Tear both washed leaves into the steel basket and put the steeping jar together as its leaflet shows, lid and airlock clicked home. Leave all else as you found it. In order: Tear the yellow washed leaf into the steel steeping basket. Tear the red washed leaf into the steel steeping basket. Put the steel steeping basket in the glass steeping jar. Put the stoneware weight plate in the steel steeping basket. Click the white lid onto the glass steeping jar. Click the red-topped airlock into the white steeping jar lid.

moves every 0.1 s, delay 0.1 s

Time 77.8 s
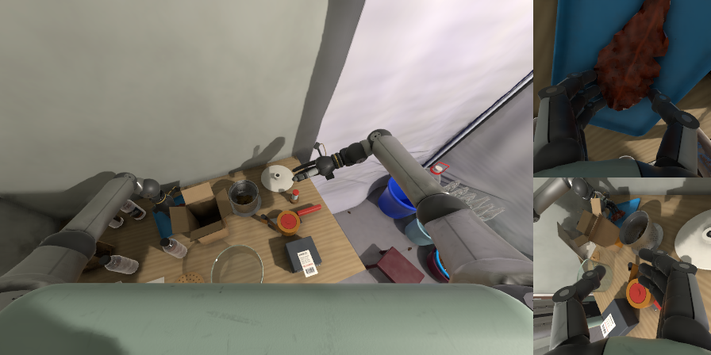C554 R528647357414549490527562573048t500466645i523532647m500532647r477532647e602597293 L384703340502600499583498444070t500548645i523456647m500460647r477470647e383604271 E500554

R488516498e495498507 L500469502500503500500
R489516498e493500506 L500460505501506499500e488484506
R492510499e494500505 L500452509501509498500e483473510
R496504499 L501447511501511498500e482466514
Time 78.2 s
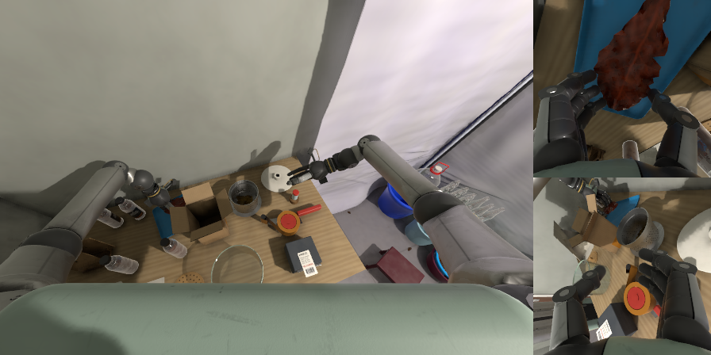C554 R524653357414549490527562573048t500466645i523532647m500532647r477532647e601596294 L384687343503600500578498437070t500548645i523456647m500460647r477470647e377597272 E500554

L504445513501511498500e483461516
L508446513501511498500e485456518
L511446514502511498500e487453518
L515447515502511498500e491454516
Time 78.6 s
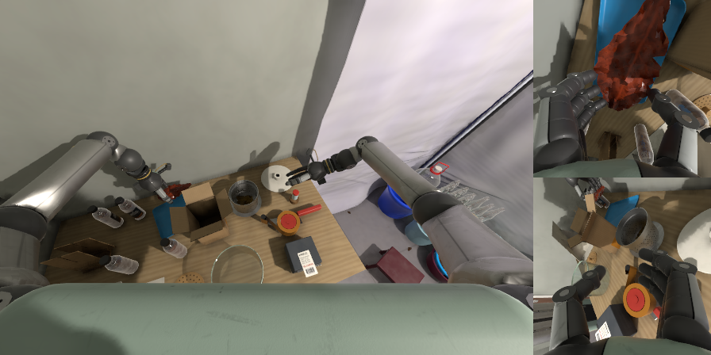C554 R523653357414549491528562573048t500466645i523532647m500532647r477532647e601597294 L387661350506600503565498424070t500548645i523456647m500460647r477470647e369578278 E500554

L519450515503511498500e497461518
L524451515503510498500e500465515
L528455514504509498500e503470516
L534457515506509498500e504473514
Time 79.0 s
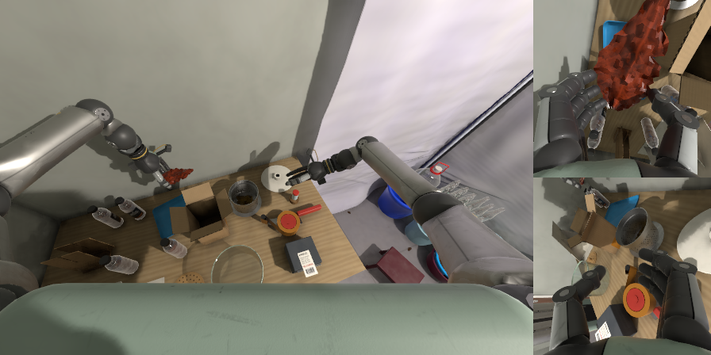C554 R523653357414549491528562573048t500466645i523532647m500532647r477532647e601597294 L396643356509599506554501416070t500548645i523456647m500460647r477470647e368563283 E500554

L539461513507509498500e505481512
L544467509508508498500e506490511
L546474506510507499500
L551480503512505499500
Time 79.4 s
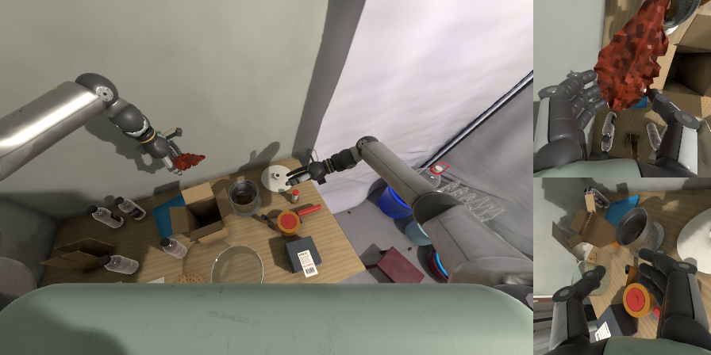C554 R523653357414549491528562573048t500466645i523532647m500532647r477532647e601597294 L417628362513597520543513410070t500548645i523456647m500460647r477470647e369557286 E500554

L554488498513504499500
L555497494514503499500
L554505491515502499500
L552513488516500499500
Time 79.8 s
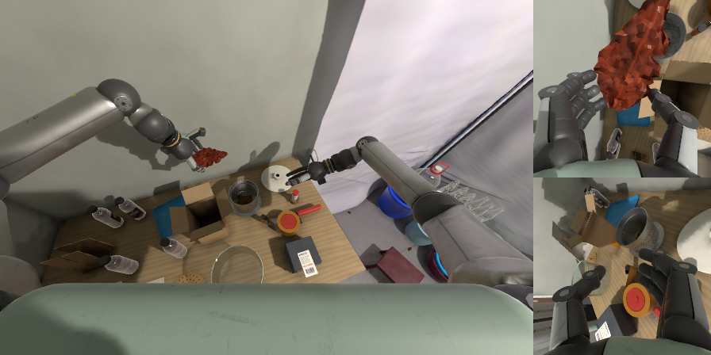C554 R523653357414549491528562573048t500466645i523532647m500532647r477532647e600597294 L440628360514591539540531414070t500548645i523456647m500460647r477470647e371561288 E500554

L551519487516500499500e511519508
L549526486515499498500
L546529487514499498500
L544535487514498498500
